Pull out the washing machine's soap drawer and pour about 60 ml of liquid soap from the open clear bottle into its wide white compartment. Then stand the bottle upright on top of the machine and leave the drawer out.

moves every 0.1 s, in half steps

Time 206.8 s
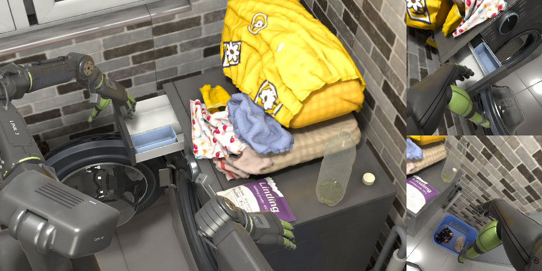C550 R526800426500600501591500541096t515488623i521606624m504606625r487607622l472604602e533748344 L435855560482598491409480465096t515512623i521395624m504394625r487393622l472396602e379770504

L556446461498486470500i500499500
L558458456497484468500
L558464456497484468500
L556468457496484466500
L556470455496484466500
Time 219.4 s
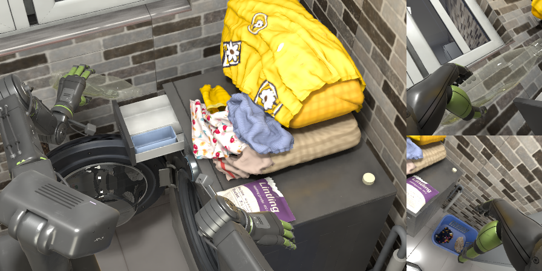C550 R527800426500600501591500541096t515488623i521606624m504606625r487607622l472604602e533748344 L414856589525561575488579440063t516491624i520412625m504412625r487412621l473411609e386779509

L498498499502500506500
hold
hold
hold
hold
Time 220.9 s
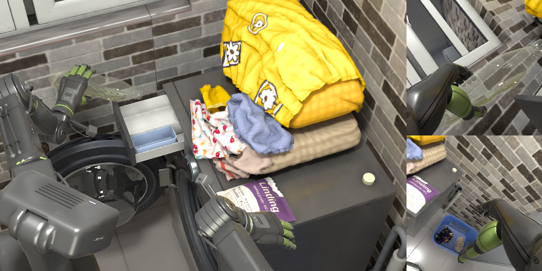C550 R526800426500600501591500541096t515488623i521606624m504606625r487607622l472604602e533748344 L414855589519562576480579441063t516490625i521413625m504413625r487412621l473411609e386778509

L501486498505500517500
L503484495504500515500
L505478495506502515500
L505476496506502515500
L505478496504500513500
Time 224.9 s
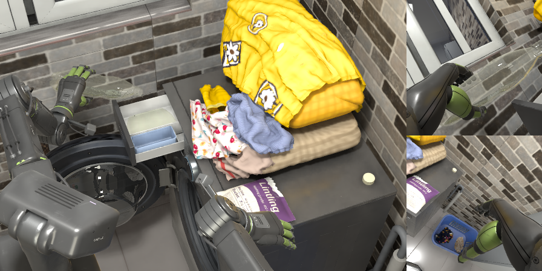C550 R526800426500600501591500541096t515488623i521606624m504606625r487607622l472604602e533748344 L415855589529561574493578438063t516490625i521413625m504413625r487412621l473411609e386779509

L532474458491498469500
L551472440493500469500
L562472426494502471500
L567472423492502473500
L569472422492502473500
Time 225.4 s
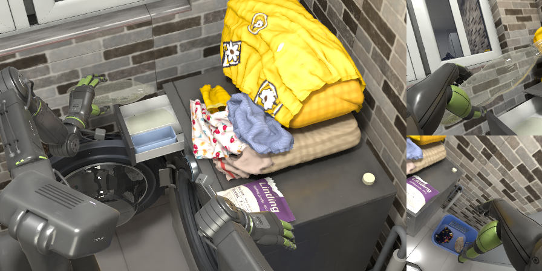C550 R527800426500600501591500541096t515488623i521606624m504606625r487607622l472604602e533748344 L429848573544556570514573433063t516490625i521413625m504413625r487412621l473411609e387772508

L569472420493504475500
L567474421493504477500
L569474422495502476500
L569474422495502476500
L569474420494504479500
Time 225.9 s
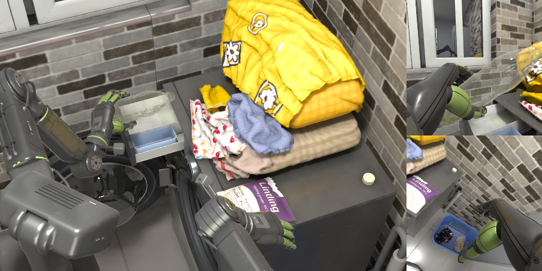C550 R526800426500600501591500541096t515488623i521606624m504606625r487607622l472604602e533748344 L448842552557549566528564428063t516490625i521413625m504413625r487412621l473411609e386774508

L569474420494506479500
L569476420494506479500
L567474421494506479500
L565474421492508479500
L566474419492508479500
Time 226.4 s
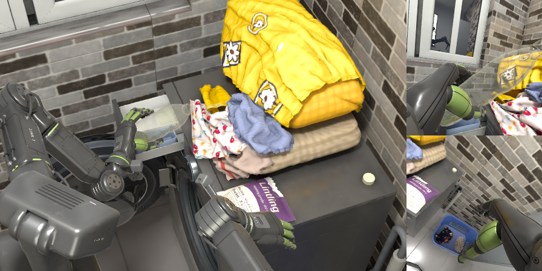C550 R526800426500600501591500541096t515488623i521606624m504606625r487607622l472604602e533748344 L467835531569541560536553423063t516490625i521413625m504413625r487412621l473411609e388788509

L566474419492510479500
L566474419492510479500
L562474420492512479500
L562474420492514479500
L564474419490516480500
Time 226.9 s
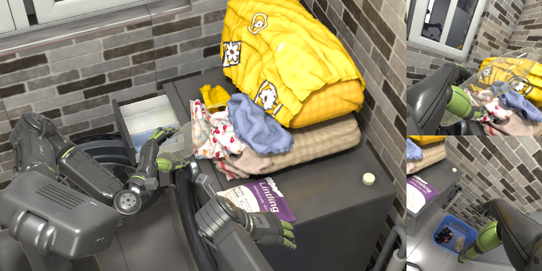C550 R527800426500600501591500541096t515488623i521606624m504606625r487607622l472604602e533748344 L486828509581531549536539416063t516490625i521413625m504413625r487412621l473411609e396811506

L564474417491516482500
L564474417491518482500
L565474421491520482500
L569474428491520482500e565548473
L577476434491518482500e575544470
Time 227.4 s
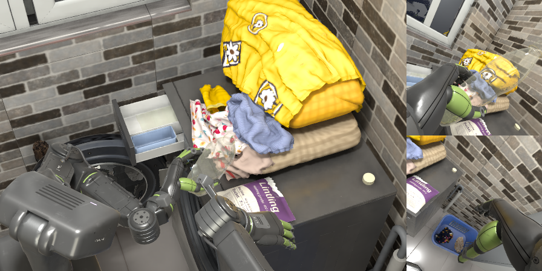C550 R526800426500600501591500541096t515488623i521606624m504606625r487607622l472604602e533747344 L504821488592520533527525407062t516490625i521413625m504413625r487412621l473411609e412830498

L587478446489516482500e578538467
L595482461489514484500e578528467
L600484478492510486500e577518470
L602488494492506488500e576508474
L601492511493502490500e573500477
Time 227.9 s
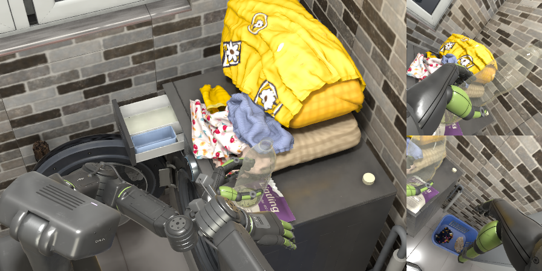C550 R527800426500600501591500541096t515488623i521606624m504606625r487607622l472604602e533747345 L531816479597509521520514403062t516490625i521413625m504413625r487412621l473411609e433837489

L601494525495498491500e569494478
L600498536496496493500e567490479
L596502544495496495500e565484479
L592506547495494495500e564482478
L593508548495494495500e567478473
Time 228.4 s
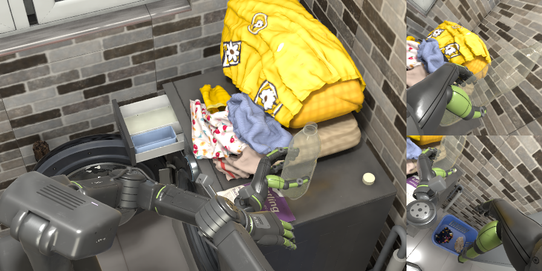C550 R527800426500600501591500541096t515488623i521606624m504606625r487607622l472604602e533747345 L558816488597503524524508403062t516490625i521413625m504413625r487412621l473411609e452834483

L593516548495494497500e568476468
L586522546497494497500e569472464
L569536539497494497500e558476463
L549548528498496499500e546484464
L523556516e527498471
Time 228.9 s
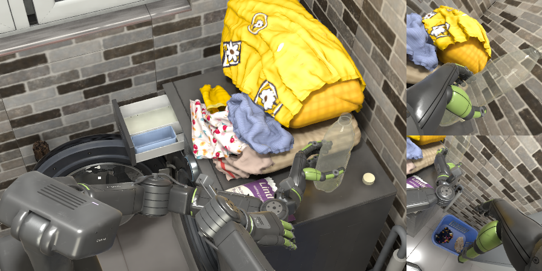C550 R527800426500600501591500541096t515488623i521606624m504606625r487607622l472604602e533747345 L580823498596500528528505404062t516490625i521413625m504412625r487412621l473411609e468828473

L505554509e513504480
L497544505e506504486
L497530503e506502490
L496514501
hold
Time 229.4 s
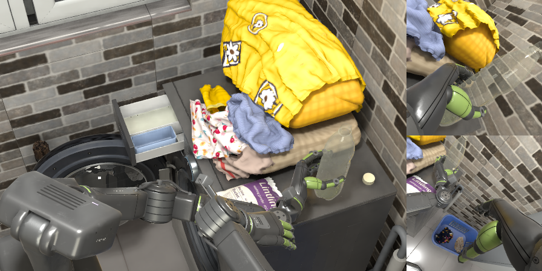C550 R527800426500600501591500541096t515488623i521606624m504606625r487607622l472604602e533747345 L582833499596501528528504404062t516490625i521413625m504412625r487412621l473411609e469829470

L498496499
hold
hold
hold
L498498501
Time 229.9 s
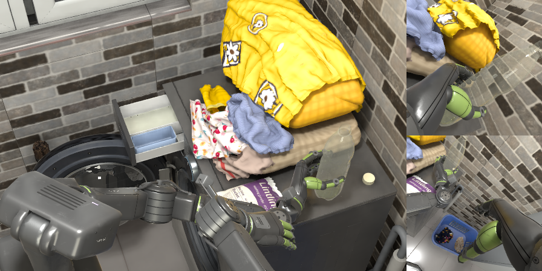C550 R527800426500600501591500541096t515488623i521606624m504606625r487607622l472604602e533747345 L582833499596501529528504404062t516490625i521413625m504412625r487412621l473411609e469829470

L496498501
hold
hold
hold
hold
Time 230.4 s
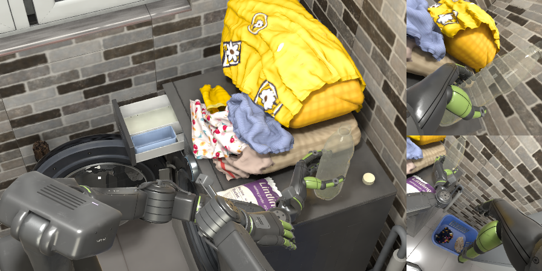C550 R527800426500600501591500541096t515488623i521606624m504606625r487607622l472604602e533747345 L581834500596501529528504404062t516490625i521413625m504412625r487412621l473411609e469829470

L498498499
L498502499
L498506499
L499506498
L499506498
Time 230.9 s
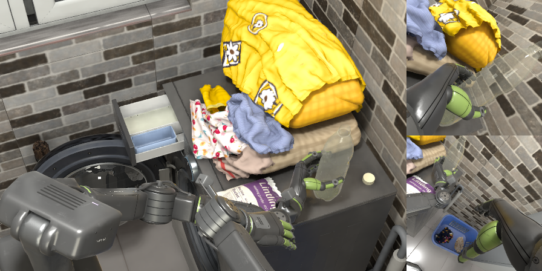C550 R527800426500600501591500541096t515488623i521606624m504606625r487607622l472604602e533747345 L581835500596501529529504404062t516490625i521413625m504412625r487412621l473411609e469829470

L498506499
L498496499
hold
hold
hold
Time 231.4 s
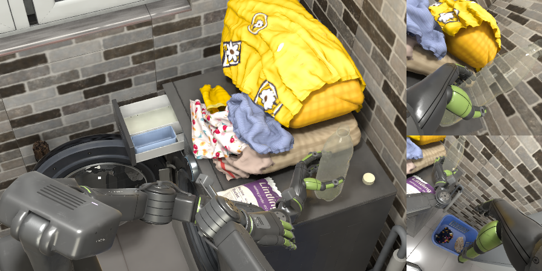C550 R527800426500600501591500541096t515488623i521606624m504606625r487607622l472604602e533747345 L582835500596501529528504404062t516490625i521412626m504412625r487412621l473411609e469829470

hold
hold
hold
hold
hold
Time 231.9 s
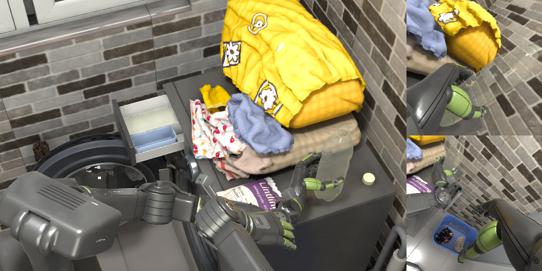C550 R527800426500600501591500541096t515488623i521606624m504606625r487607622l472604602e533747345 L581835500596501529528504404062t516490625i521412626m504412625r487412621l473411609e469829470

hold
hold
hold
hold
Lt499488499i500507500m500504500r500502500
